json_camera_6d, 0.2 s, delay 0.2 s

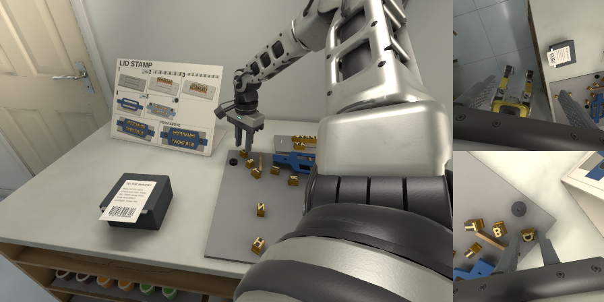R 55 -19 659, 0 82 58, -66 -44 61, 33. L -271 -87 129, 0 82 58, 58 -47 67, 110. Base. Head -55 35. Camera 1279, 0 -82 -58
{"right": {"position": [0.055, -0.019, 0.659], "rotation": [-0.752, 0.379, -0.539, -0.659, -0.436, 0.613], "gripper": 0.033}, "left": {"position": [-0.271, -0.087, 0.129], "rotation": [-0.815, -0.335, 0.472, 0.579, -0.471, 0.666], "gripper": 0.110}, "base": [0.000, 0.000, 0.000], "head": [-0.953, 0.615]}

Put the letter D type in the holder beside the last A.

{"right": {"position": [0.057, -0.013, 0.662], "rotation": [-0.752, 0.379, -0.539, -0.659, -0.436, 0.613], "gripper": 0.033}, "left": {"position": [-0.271, -0.087, 0.129], "rotation": [-0.815, -0.334, 0.473, 0.579, -0.471, 0.666], "gripper": 0.110}, "base": [0.000, 0.000, 0.000], "head": [-0.953, 0.615]}
